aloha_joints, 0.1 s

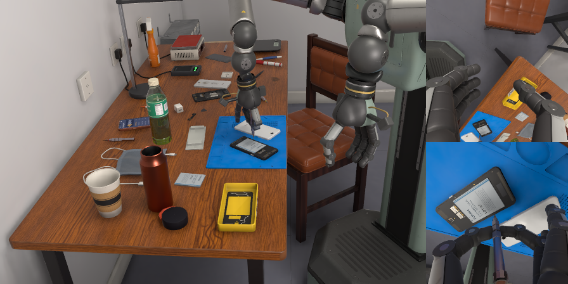R joints 111 41 -122 119 -67 10 -99, 431 -206 58, -9 1 -100, -10 -99 0, 5, tips 0 -13 129, 23 81 144, 0 10 131, -23 81 144. L joints 139 55 -126 125 -76 15 -26, 472 291 216, 18 0 -98, 98 -2 18, 52, tips 0 36 145, 23 -34 146, 0 -34 146, -23 -34 146. Torso joints 629. Base. Camera 1056 971 770, -33 -80 -49, -90 42 -8
[2.428, 0.964, -2.202, 2.186, -1.318, 0.262, -0.449, 0.42, 0.000, 0.036, 0.145, 0.023, -0.034, 0.146, 0.000, -0.034, 0.146, -0.023, -0.034, 0.146, 1.933, 0.717, -2.133, 2.085, -1.178, 0.171, -1.731, 0.04, 0.000, -0.013, 0.129, 0.023, 0.081, 0.144, 0.000, 0.010, 0.131, -0.023, 0.081, 0.144, 0.629, 0.000, 0.000, 0.000]

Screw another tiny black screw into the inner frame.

[2.428, 0.963, -2.201, 2.185, -1.319, 0.263, -0.449, 0.41, 0.000, 0.036, 0.145, 0.023, -0.034, 0.146, 0.000, -0.034, 0.147, -0.023, -0.034, 0.147, 1.907, 0.773, -2.101, 2.107, -1.171, 0.144, -1.230, 0.00, 0.000, 0.009, 0.112, 0.023, 0.082, 0.144, 0.000, -0.024, 0.098, -0.023, 0.082, 0.144, 0.629, 0.000, 0.000, 0.000]
